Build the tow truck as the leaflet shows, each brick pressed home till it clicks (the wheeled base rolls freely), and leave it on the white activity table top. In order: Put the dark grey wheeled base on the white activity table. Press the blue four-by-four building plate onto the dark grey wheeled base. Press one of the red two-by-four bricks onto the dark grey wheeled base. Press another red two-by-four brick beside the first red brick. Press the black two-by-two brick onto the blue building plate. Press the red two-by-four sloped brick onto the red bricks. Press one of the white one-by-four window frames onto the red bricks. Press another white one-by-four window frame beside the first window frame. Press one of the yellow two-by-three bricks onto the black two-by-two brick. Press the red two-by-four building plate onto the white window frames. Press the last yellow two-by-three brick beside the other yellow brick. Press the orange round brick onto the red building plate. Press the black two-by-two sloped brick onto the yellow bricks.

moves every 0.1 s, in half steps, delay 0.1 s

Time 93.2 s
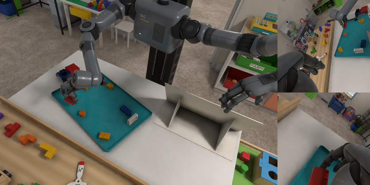C546 R428695414499600501423499564038t516509624i527582625m506545564r487542557e446640488 L594612347500600500600500503096t517513622i529394623m506393625r482393621e631605421

R500500500
hold
R499498502500498500500
R498498506500492500500
R496498511500486500500
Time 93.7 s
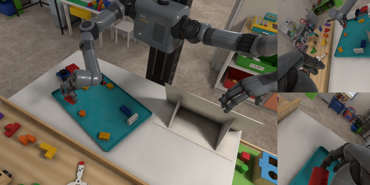C546 R428694414499600501422499563038t516509624i527582625m506545563r486543556e445639488 L594612347500600500600500503096t517513622i529394623m506393625r482393621e631605421

R496496520500476500500
R494494525498468499500e455482545
R493492529498466499500e451468550
R494492532500464500500e457474552
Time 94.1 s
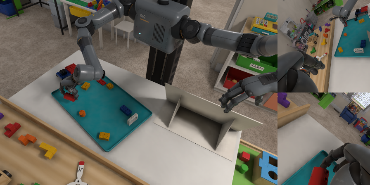C546 R427694419499600500411499546038t516509624i527582625m506545563r486543556e438638495 L594612347500600500600500503096t517513622i529394623m506393625r482393621e631604421

R494494532500464500500e463482551
R492494531500464500500
R493492529500462500500
R493494529500462500500
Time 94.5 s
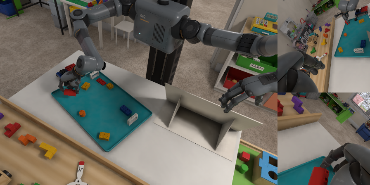C546 R426692426499600500402499520038t516509624i527582625m506545563r486543556e430633507 L594612347500600500600500503096t517513622i529394623m506393625r482393621e631605421

R492494531500464500500
R492494531500464500500
R495492530501464498500
R495494530501464498500
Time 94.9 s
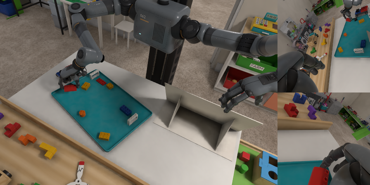C546 R424691432499600500400499491038t516509624i527582625m506545563r486543556e424630520 L594612347500600500600500503096t517513622i529394623m506393625r482393621e631605421

R493492529500464500500t505525497i497475496
R492494531500462500500
R492494531500462500500
R493492529500464500500
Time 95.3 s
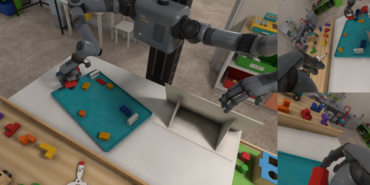C546 R423690439499600500407499463038t517509624i527582625m506545563r486543556e422626534 L594612347500600500600500503096t517513622i529394623m506393625r482393621e631605421

R493494529500464500500t504527496i497474495
R493494529500464500500
R492494531500464500500
R492494531500462500500
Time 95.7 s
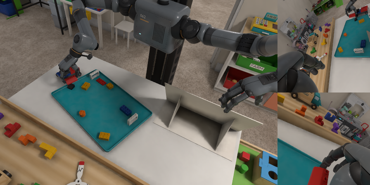C546 R421688445499600500421499439038t517509624i527582625m506545563r486543556e422621547 L594612347500600500600500503096t517513622i529394623m506393625r482393621e631605421

R492496531500462500500
R493498529501464498500
R493498529501464498500
R493498529500464500500
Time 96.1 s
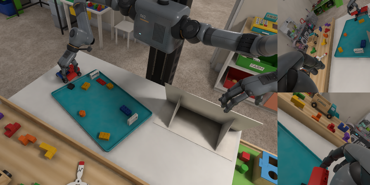C546 R420687452500600500441500419038t517509624i527582625m506545563r486543556e425615558 L594612347500600500600500503096t517513622i529394623m506393625r482393621e631605421

R494498532500464500500
R494498532500462500500
R493498529500462500500
R491498529500464500500
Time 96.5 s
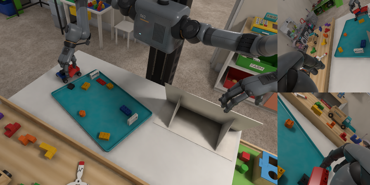C546 R419687459500600500467500406038t517509624i527582625m506545563r486543556e428609567 L594612347500600500600500503096t517513622i529394623m506393625r482393621e631605421

R491500529500464500500
R492500531501464498500
R492500531502462501500
R492502531502462501500
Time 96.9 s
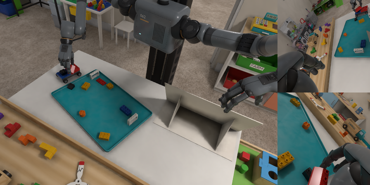C546 R417687465500600500494500400038t516509624i527582625m506545563r486543556e431605571 L594612347500600500600500503096t517513622i529394623m506393625r482393621e631605421

R493502529502464501500
R495502530502462501500
R495502530502462501500
R495500530501462498500
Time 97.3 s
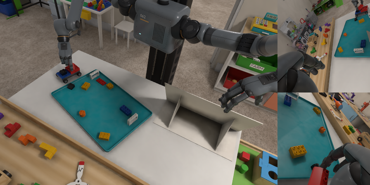C546 R416688472499600500522500403038t517509624i527582625m506545563r486543556e432603572 L594612347500600500600500503096t517513622i529394623m506393625r482393621e631605421

R495500530501462498500
R496502528500462500500
R496510528502464501500
R494514525502468501500
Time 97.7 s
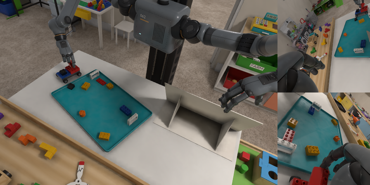C546 R415688479500600500549500413038t517509624i527582625m506545563r486543556e432603572 L594612347500600500600500503096t517513622i529394623m506393625r482393621e631605421

R494522519502478501500
R496526511502488501500
R498518506503494499500
hold
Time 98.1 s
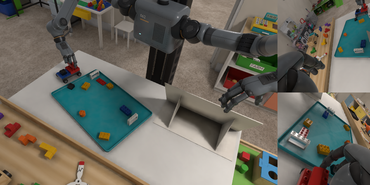C546 R414693482500600501561501421038t517509624i527582625m506545563r486543556e431605570 L594612347500600500600500503096t517513622i529394623m506393625r482393621e631605421

R500500500500500500500
hold
R502500501
R505500504
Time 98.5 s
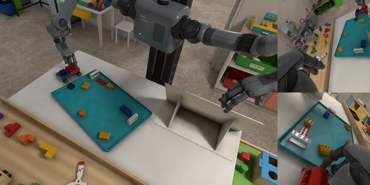C546 R414693482500600501562501421038t517509624i527582625m506545563r486543556e430605570 L594612347500600500600500503096t517513622i529394623m506393625r482393621e631605421

R510502507499500502500
R510506509
R508508507498498499500
R505506504
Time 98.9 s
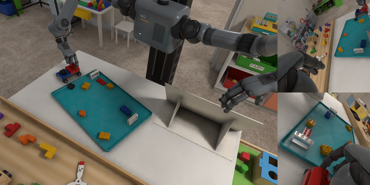C546 R416694484499600500562501421038t517509624i527582625m506545563r486543556e431604571 L594612347500600500600500503096t517513622i529394623m506393625r482393621e631605421

R502504501500500500500
R500504500
R500504500
R497504501
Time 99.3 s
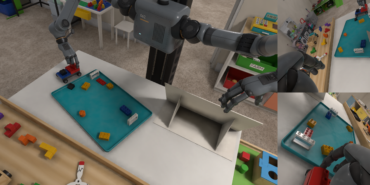C546 R416695484500600500562500422038t517509624i527582625m506545563r486543556e431605571 L594612347500600500600500503096t517513622i529394623m506393625r482393621e631605421

hold
hold
hold
R499504502
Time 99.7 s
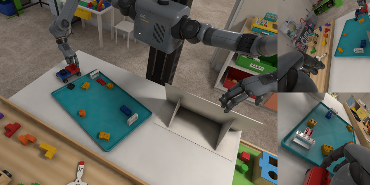C546 R416695484500600500562500422038t517510624i527583625m506545563r486543556e431605571 L594612347500600500600500503096t517513622i529394623m506393625r482393621e631605421

hold
R500508500t504525496
R500514500
R500518500503500497500
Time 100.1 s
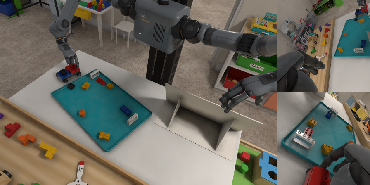C546 R416695484499600500562500421038t517509623i527582625m506545563r486543556e431605571 L595612347500600500600500503096t517513622i529394623m506393625r482393621e631605421

R497520501506500495500t505525497i498476496
R497520501
Rt501523498i498478497
R499518502503500499500i498479497
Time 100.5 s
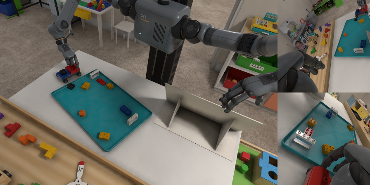C546 R416696483501600502562501421038t517509623i527582625m506545563r486543556e430606570 L595612347500600500600500503096t517513622i529394623m506393625r482393621e631605421

Rt501522498
Rt503522498
hold
Rt503524497i498478496
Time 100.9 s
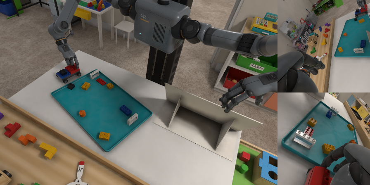C546 R416696483501600502562501421038t515509623i527582625m506545563r486543556e430606569 L595612347500600500600500503096t517513622i529394623m506393625r482393621e631605421

hold
R499506502497500501500
R499500502494500505500t503518499i499483498
R500500500t501506500i499494500
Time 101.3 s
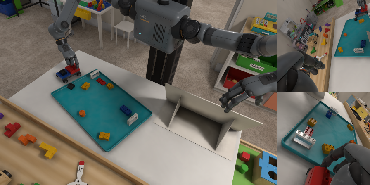C546 R416696483501600501561500421038t515509623i527582625m506545563r486543556e430606570 L595612347500600500600500503096t517513622i529394623m506393625r482393621e631605421

Rt500499500i500501500
Rt500499500i500501500
Rt500498500i500501500
Rt500498500i500502500
Rt501495500i501505500m500500502r500499502
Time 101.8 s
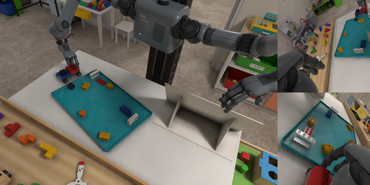C546 R416696483500600500562500421041t515507623i527584625m506545563r486543556e431605571 L594612347500600500600500503096t517513622i529394623m506393625r482393621e631605421

Rt501496500m500499505r500499505
Rt501498500m500498507r500497506
Rt501500500m500499508r500498506
Rm500500506r500499505
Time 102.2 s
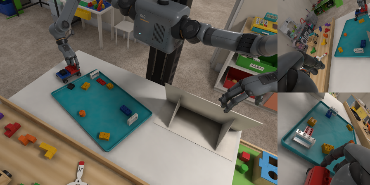C546 R416696483499600500562500421047t516503623i527589625m506544568r487541561e431605571 L594612347500600500600500503096t517513622i529394623m506393625r482393621e631605421

R501494503498502499500m500501504r500500504
R501486504499508497500
R501480504499512497500m500500501
R501476504497514497500t501503500i500497500m500500501
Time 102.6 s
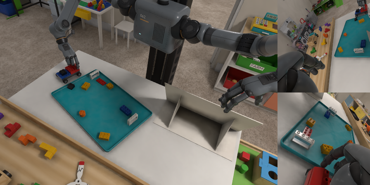C546 R416695484500600499560499420047t516503623i527589625m506544574r487540566e432604572 L594612347500600500600500503096t517513622i529394623m506393625r482393621e631605421

R501480504497512497500t501506501i500494501
R499488504499508497500t501503500i500497500
R501494503501504498500t500506500i499494500m500500499
Rt500499500i500501500m500499500
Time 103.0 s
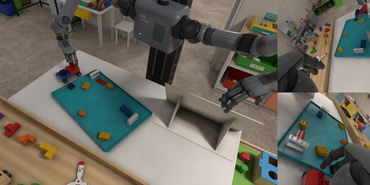C546 R416691485502600498552497415041t517507624i527585625m506544575r487540566e434602575 L594612347500600500600500503096t517513622i529394623m506393625r482393621e631605421

R500500500i500502500m500499500
Rt500501500i500497500m500500501
Rt500508500i499490500
Rt500511500i499489500
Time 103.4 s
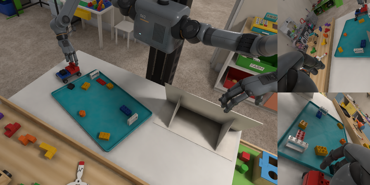C546 R416691485502600498552497414039t517508624i527583625m506543575r487540566e434602575 L594612347500600500600500503096t517513622i529394623m506393625r482393621e631605421

Rt500511500i499488500
Rt500509500i499487500
Rt500507500i499489500
Rt500508500
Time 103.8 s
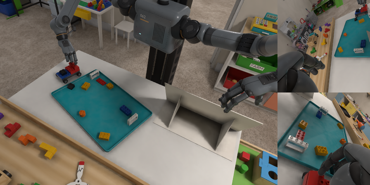C546 R416691485502600498552497414019t517521624i525567625m506544575r487540566e434602575 L594612347500600500600500503096t517513622i529394623m506393625r482393621e631605421

Rt500501500i500497499
Rt500506498i499491497m500500498r500500499
Rt500501500i500499500m500500499r500500501
Rt500504500i500501501
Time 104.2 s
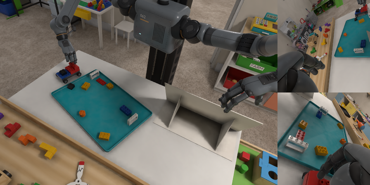C546 R416691485502600498552497415009t517526623i525559624m506544574r487540566e434602575 L594612347500600500600500503096t517513622i529394623m506393625r482393621e631605421

Rm500500501
Ri500498499
Rt500502500i500501500
R500502500
R500510500
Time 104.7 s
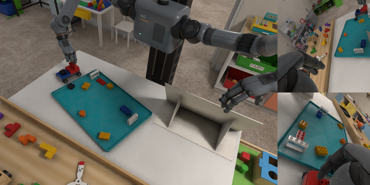C546 R416691485502600498552497415007t517529623i525561625m506544575r487540567e434602575 L594612347500600500600500503096t517513622i529394623m506393625r482393621e631605421

R500518500
R500518500503500497500
R500520500506500494500
R500524500507500492500
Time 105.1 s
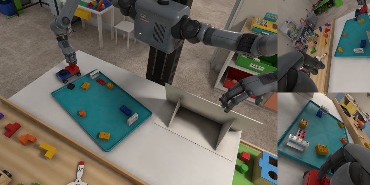C546 R416692485503600499552498414007t517530623i525562625m506544575r487540567e433603574 L595612347500600500600500503096t517513622i529394623m506393625r482393621e631605421

R500530500506500494500
R499534502508500496500
R501536503507500498500t501501501
R501538503506500502500t501500500
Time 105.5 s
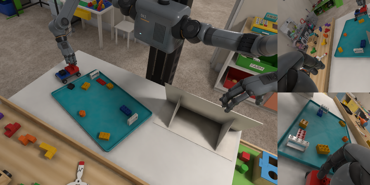C546 R416693484505600503551500414007t516529623i525561624m506544575r487540567e432604572 L595612347500600500600500503096t517513622i529394623m506393625r482393621e631604421

R501538504508498502500t501505499i500497499m500500499r500500499
R500538508504498495500t501510498i499493498m500500497r500500497e495502490
R497538510495500490500t501512497i499493498e495506494
R498536508491500487500t503514497i499491497m500500497r500500497e495512496
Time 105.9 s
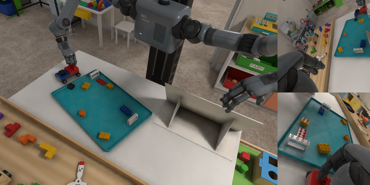C546 R416693484503600504551502414003t514531623i524556623m506544573r487540565e431604571 L596612347500600500600500503096t517513622i529394623m506393625r482393621e631605421

R504536508491498487500t504498501i501507502m500500502r500500502e494512494
R508534500499498491500t505494503
R509532497507500498500t504491504i501510503
L499500497
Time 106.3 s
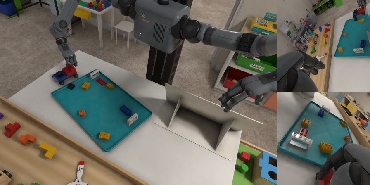C546 R416697485508600502552497414004t517531623i525560624m506544574r487540566e431605571 L594612347500600500600500503096t517513622i529394623m506393625r482393621e631605421

Rt499500500
L503498503
hold
hold
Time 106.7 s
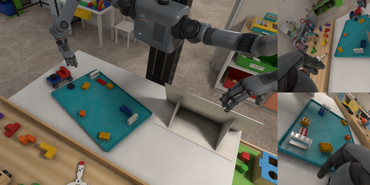C546 R416697485507600503552499414007t517530624i525562625m506544575r487540567e431605570 L595612347500600500600500503096t517513622i529394623m506393625r482393621e631604421

hold
hold
hold
R501500503
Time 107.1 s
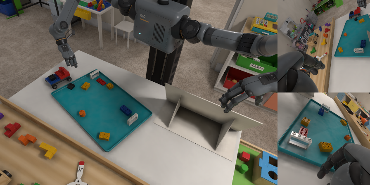C546 R416697484507600503551499414007t517530624i525562625m506544575r487540567e431605570 L594612347500600500600500503096t517513622i529394623m506393625r482393621e631604421

R499500502497500497500
R499500502494500494500
R500500500498500499500
R501500498505500504500
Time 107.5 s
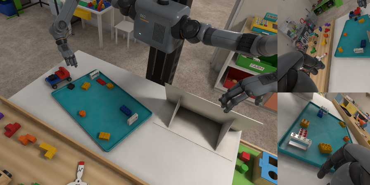C546 R416697485510600500551495414007t517530624i525562625m506544575r487540567e431605571 L594612347500600500600500503096t517513622i529394623m506393625r482393621e631604421

R503500499505498504500
hold
hold
hold
R499484502
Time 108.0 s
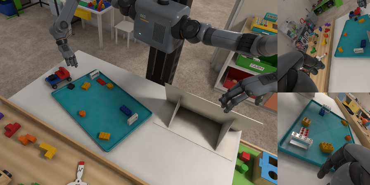C546 R416697485507600503552499415007t517530624i525562625m506544575r487540567e431605571 L594612347500600500600500503096t517513622i529394623m506393625r482393621e631604421

R500464500
R500440500
R502424501
R500416500
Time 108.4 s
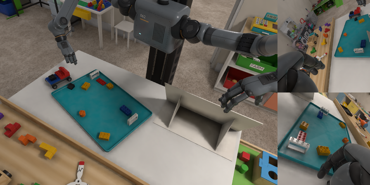C546 R416690485507600503552499415007t517530624i525562625m506544575r487540567e433602573 L594612347500600500600500503096t517513622i529394623m506393625r482393621e631604421

R500420500
R500436500
R500458500
R500480500
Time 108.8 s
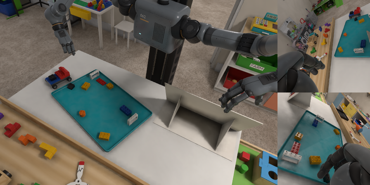C546 R416673485507600503552499415007t517530624i525562625m506544575r487540567e436598577 L594612347500600500600500503096t517513622i529394623m506393625r482393621e631604421

hold
hold
hold
R507502498502494501500
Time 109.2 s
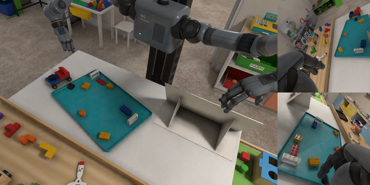C546 R416670485507600503552499415007t517530624i525562625m506544575r487540567e437598577 L594612347500600500600500503096t517513622i529394623m506393625r482393621e631604421

R523506493504478501500
R545510484506458502500
R563512480505438504500
R575512479506420502500
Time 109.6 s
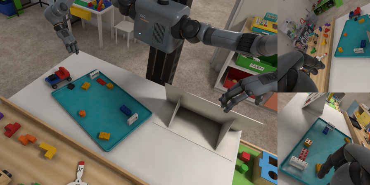C546 R423672483505600507570502429007t517530624i525562625m506544575r487540567e434599574 L594612347500600500600500503096t517513622i529394623m506393625r482393621e631604421

R583510482506406502500e458550433
R580506485503400499500e461562429
R572502489499398496500e468566427
R560494487495402494500e477566432
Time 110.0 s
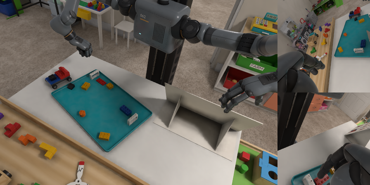C546 R440674479498599510600502493007t517530624i525562625m506544575r487540567e426609560 L594612347500600500600500503096t517513622i529394623m506393625r482393621e631604421

R548490488492412493500e484566436
R536490490492426493500e493562448
R526490491494440494500e497554455 Le501496503
R516492495495458494500e500536465
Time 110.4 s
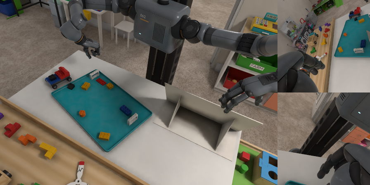C546 R450671476499600503584499554007t517530624i525562625m506544575r487540567e422623546 L594612347500600500600500503096t517513622i529394623m506393625r482393621e631604421

R509496497497476497500e501524482
Re500506492
hold
hold
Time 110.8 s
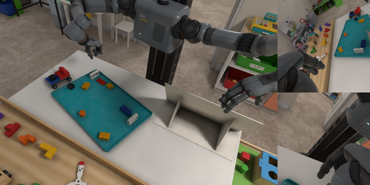C546 R452671475501600501575499566007t517530624i525562625m506544575r487540567e422628542 L594612347500600500600500503096t517513622i529394623m506393625r482393621e631604421

hold
R500514500t500497500i500503500e501496498
R500532500t500491500i501509500e500492500
R500550500t500486500i501514500e499486502
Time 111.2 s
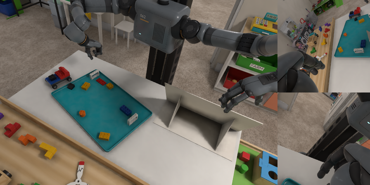C546 R452673475501600501575499566009t517529624i525564625m506544575r487540567e422628542 L594612347500600500600500503096t517513622i529394623m506393625r482393621e631604421

R498562499500500500500t500483500i502517500e499496497 Le500502500
R497566501t500482500i502518500
R499562502t500486500i501513500
R500546500500500500500
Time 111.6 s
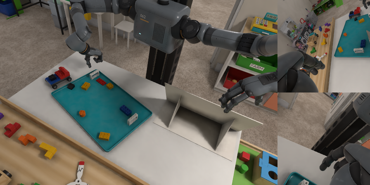C546 R451686476501600501575498566038t517510624i527584625m506544575r487540567e422628541 L594612347500600500600500503096t517513622i529394623m506393625r482393621e631604421

R500530500
R500514500
hold
hold
